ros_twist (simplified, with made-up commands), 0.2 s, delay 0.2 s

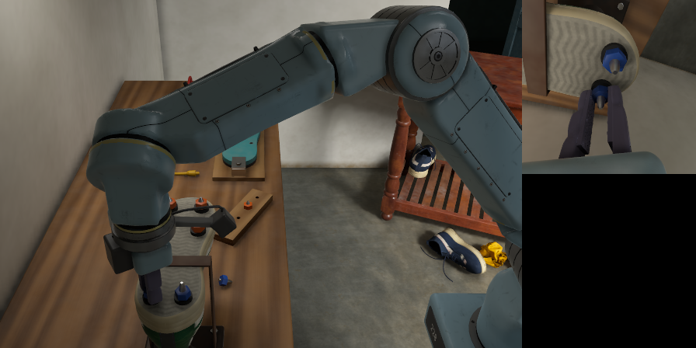R 620 112 206, 1 0 -100, -52 86 0, 15. Camera 491 570 681, 0 -83 -55, -100 0 1

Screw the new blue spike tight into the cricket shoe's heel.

twist: {linear: {x: 0.017, y: 0.000, z: 0.000}, angular: {x: 0.01, y: 0.00, z: -2.10}}
gripper: {position: 0.000}
